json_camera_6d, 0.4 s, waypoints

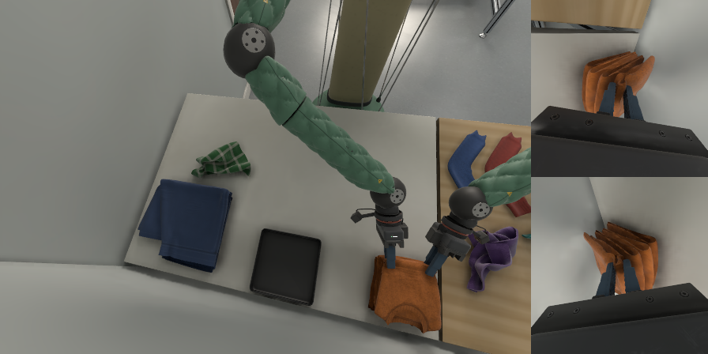R 357 242 721, 13 97 21, 21 -24 95, 15. L 456 256 702, -31 90 30, -22 24 -95, 16. Base. Camera 881, -13 -35 -93
{"right": {"position": [0.357, 0.242, 0.721], "rotation": [-0.968, 0.082, 0.238, 0.213, -0.239, 0.947], "gripper": 0.015}, "left": {"position": [0.456, 0.256, 0.702], "rotation": [0.926, 0.357, -0.122, -0.217, 0.240, -0.946], "gripper": 0.016}, "base": [0.000, 0.000, 0.000]}

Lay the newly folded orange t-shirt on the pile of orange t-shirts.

{"right": {"position": [0.356, 0.245, 0.716], "rotation": [-0.968, 0.082, 0.238, 0.213, -0.239, 0.947], "gripper": 0.024}, "left": {"position": [0.455, 0.259, 0.699], "rotation": [0.926, 0.357, -0.120, -0.216, 0.241, -0.946], "gripper": 0.024}, "base": [0.000, 0.000, 0.000]}
